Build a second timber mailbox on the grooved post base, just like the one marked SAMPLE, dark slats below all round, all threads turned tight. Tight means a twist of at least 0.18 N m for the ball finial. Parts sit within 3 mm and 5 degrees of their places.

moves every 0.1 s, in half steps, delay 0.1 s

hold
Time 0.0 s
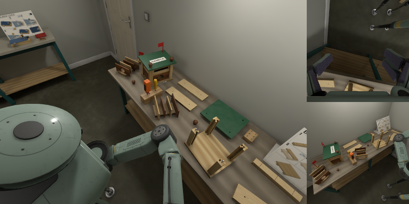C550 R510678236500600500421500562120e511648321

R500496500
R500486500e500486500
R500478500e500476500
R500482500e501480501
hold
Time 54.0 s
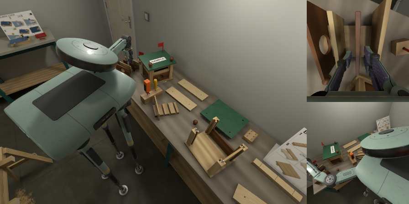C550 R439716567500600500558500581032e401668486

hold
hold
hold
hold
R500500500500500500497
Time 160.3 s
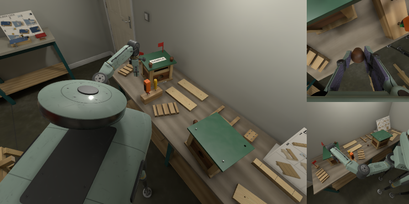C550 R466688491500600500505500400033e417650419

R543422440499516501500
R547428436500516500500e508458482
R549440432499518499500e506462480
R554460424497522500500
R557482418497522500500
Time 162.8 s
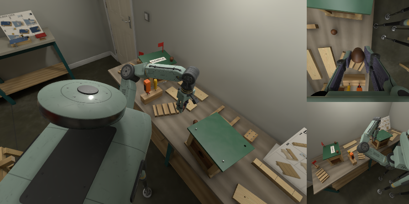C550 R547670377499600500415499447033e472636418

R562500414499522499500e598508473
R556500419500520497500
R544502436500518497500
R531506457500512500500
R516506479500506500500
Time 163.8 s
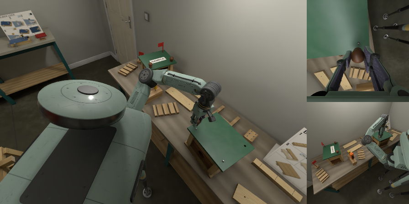C550 R561672356500600500407500464033e494637410

R508516479
R505516487499500499500
R502514496
R500514500
R500514500
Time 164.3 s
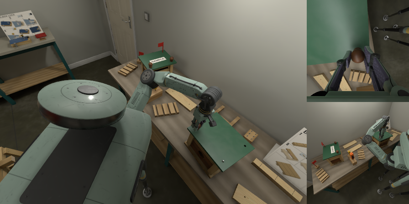C550 R562676353500600499407500464033e495638409

R500512500500508500500
R500506500500548500500
R500502500500590500500e522536509
R501500501500610500500
R501500501500614500500
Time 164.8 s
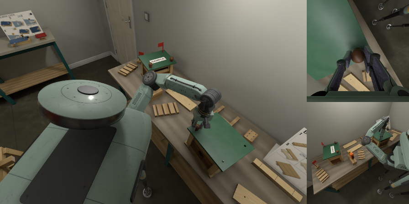C550 R562677353500600500402500521033e500646412

R503500500500612500500e527540505
R503500500500612500500e510514502
R503500500500612500500e500500500
R503500500500616500500e503504500
R503500500500614500500e500500500
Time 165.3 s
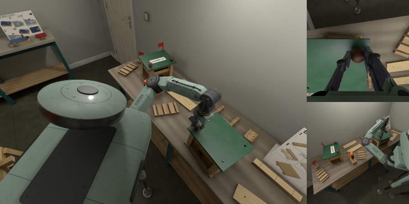C550 R562678353500600500472500596033e503651412

R501500499501614499500e503504500
R501500499501612499500e500500500
R503500497500616500500e496492498
R503500497500616500500e499496499
R503500497500614500500e499496499
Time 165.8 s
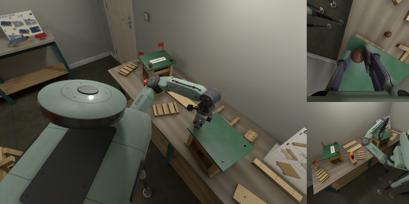C550 R562678353500600500572500569033e503651412

R503500497500612500500e503502500
R503500497500614500500e503504500
R503500497500616500500e500500500
R502500496500616500500e500500500
R502500496500614500500e497496500
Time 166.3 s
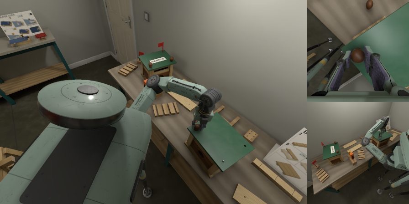C550 R562678353500600500595500470033e503651412

R500498497500616500500e499498499
R500498497500616500500e500500500
R500498497500614500500e499494499
R500498497500616500500e503502500
R500498497500616500500e500500500
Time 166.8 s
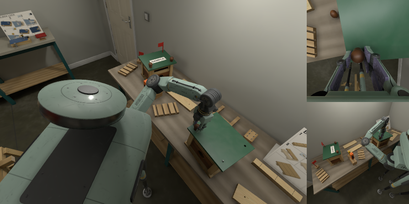C550 R562678353500600500518500402033e504651412

R500498497500616500500e504504499
R500498497500606500500
R501498499500566500500
R500498500500522500500
hold
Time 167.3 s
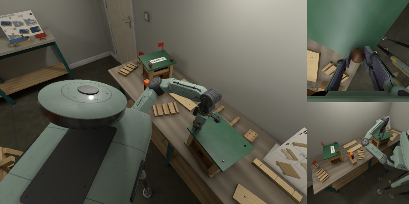C550 R562678353500600500447500415033e506655412

hold
R500498500500450500510e484474498
R500498500500400500500
R499498499500382500500e469450496
R500500500500382500500
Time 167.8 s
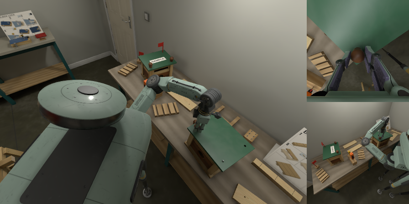C550 R562677353500600500504500400043e502648412

R500500500500382500500e471454492
R500500500500382500500e482474495
R500500500500384500500e497498500
R500500500499382499500e499502501
R500500500499384499500e499500501
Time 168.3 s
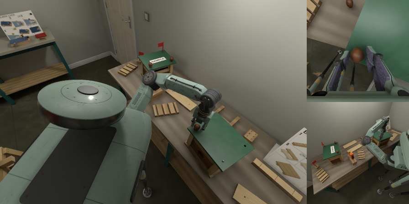C550 R562678353500600500592500460043e498642411

R499500501500382500500e501504501
R500500500500382500500
R500500500500384500500e496494498
R500498500500382500500e504506502
R500500500499384501500e501502501
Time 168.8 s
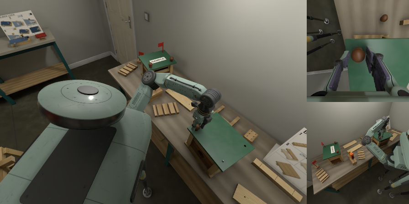C550 R562677353500600500576500565043e498642411

R500500500499382501500e497496500
R500500500500382500500e501502501
R501500501500380500500e501504501
R500500500500384500500e497498500
R500500500500382500500e500500500
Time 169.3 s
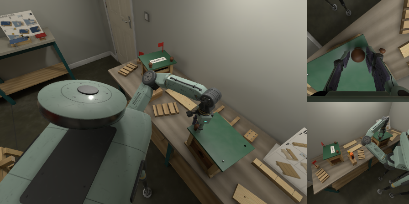C550 R562677353500600500475500597043e497642411

R500500500500382500500e501504501
R500500500500382500500e499500501
R500500500500380500500e499500501
R500500500500384500500e501504501
R500500500500398500460e497498500
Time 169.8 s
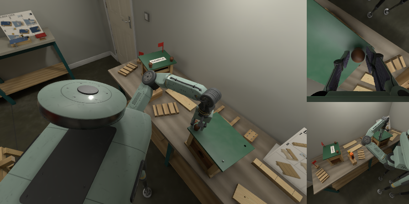C550 R562677353500600500402500519043e498642411

R500500500500484500460
R500502500500570500460
R500502500500610500461
R500502500500620500500e530546505
R500502500500622500500e513520502
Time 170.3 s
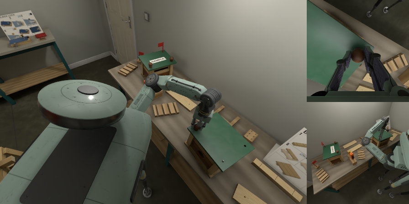C550 R562677353500600500423500564034e503650412

R500502500500620500500e500500500
R500502500500618500500e503502500
R501502499500620500500e500500500
R501502499500618500500e497496500
R501502499500618500500e500502500
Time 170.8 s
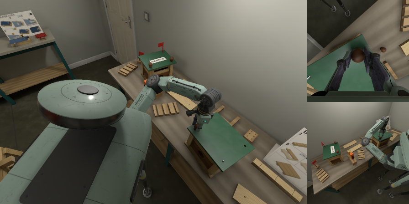C550 R562677353500600500525500597033e503650412

R501502499500620500500e500500500
R501502499500620500500e503504500
R501502499500616500500e501504501
R501502499500620500500e497498500
R501502499500618500500e500500500
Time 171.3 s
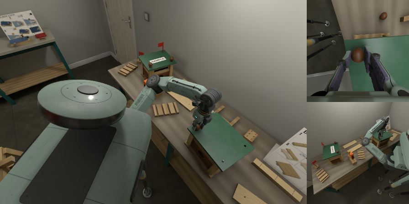C550 R562677353500600500598500520033e503651412

R501502499500618500500e499500501
R501502499500616500500e499498501
R501502499500618500500e501504501
R501502499500618500500e499502501
R500502500500618500500e497498500
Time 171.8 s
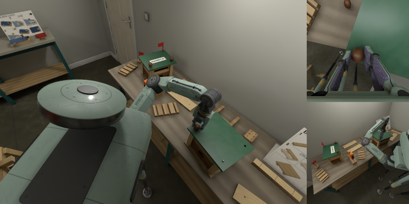C550 R562678353500600500560500420033e503651412

R500502500500618500500e499500501
R500502500500620500500e499500501
R500500500500618500500e504508502
R500500500500610500500e514522500
R500500500500568500500
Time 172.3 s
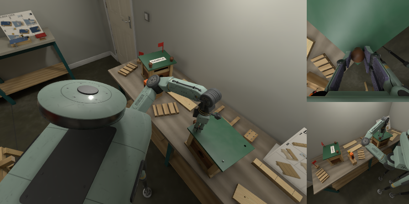C550 R562678353500600500457500410033e505653412

hold
R500500500500504500500
hold
hold
R500500500500450500510e486478500
